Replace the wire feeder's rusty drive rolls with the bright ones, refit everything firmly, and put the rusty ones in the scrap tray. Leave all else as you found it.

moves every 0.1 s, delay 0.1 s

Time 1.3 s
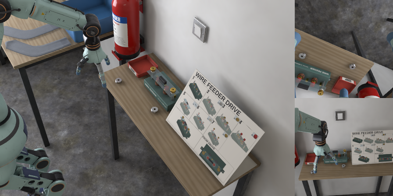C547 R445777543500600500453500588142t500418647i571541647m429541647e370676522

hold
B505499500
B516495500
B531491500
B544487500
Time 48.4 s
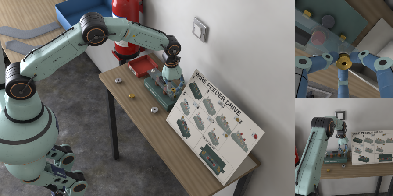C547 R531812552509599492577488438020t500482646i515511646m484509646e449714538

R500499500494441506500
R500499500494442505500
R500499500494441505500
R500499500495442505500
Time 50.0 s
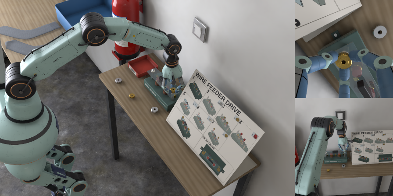C547 R531812553509599492405511529020t500481646i517508646m486509645e449714538

R500499499496465503500
R500499500498480502500i481488489m516490491
R500500500499493500500
hold
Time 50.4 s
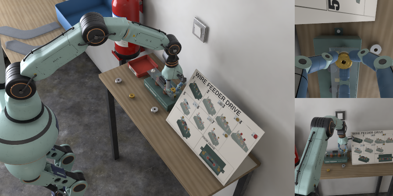C547 R531812552509599492400508495020t500481646i517508646m486509645e449714538

hold
R501499500500502500500t500512494i486491492m513492493
R501499500500506499500t500504498i495497498m504497498
R500499500501515498500t500499500i501500500m499500500
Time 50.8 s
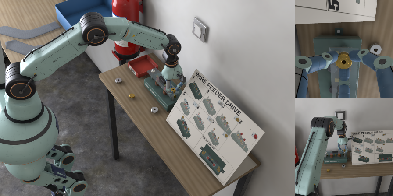C547 R531812552509599492400509499021t500481646i517508647m485510645e449714539

R500500500503526498500t500497500i502501500m497501500
R500500499504540497500t500496500i503502500m497501500
R500500499504550496500
R500500500504554495500t500499500
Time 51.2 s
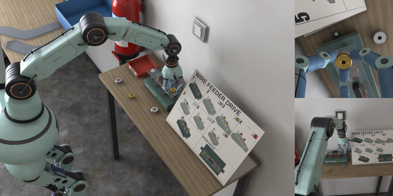C547 R531812552509599492415512551029t500476646i520510647m482511646e449714538

R500500501505555495500
R500500500505555495500
R500500500505555495500m498501500
R500500500505555495500t500499500i500501499
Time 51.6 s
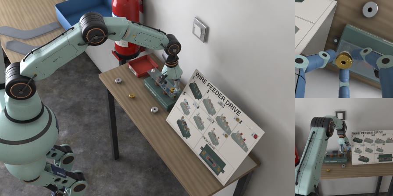C547 R531812552509599492492509599030t500477646i521511647m481511646e449714538

R500500500505554495500i500501500m498501501
R500500500505555495500
R500500500505554495500i501501500
R500500500506555495500m499500500
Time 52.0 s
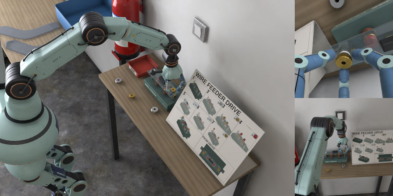C547 R531812552509599491559502581032t500476646i521512647m480512647e448714539

R500500500506555495500
R500500500505555496500
R500500500505555496500
R500500500505554495500
